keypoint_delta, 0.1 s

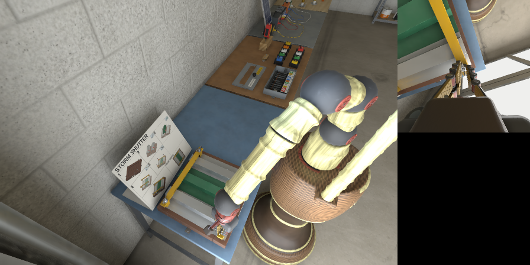R 74 927 281, 0 100 0, 67 0 -74, 13. Base. Camera 1834, -2 75 66, 100 3 0

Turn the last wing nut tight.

R500500499470500527530500474 B500500500
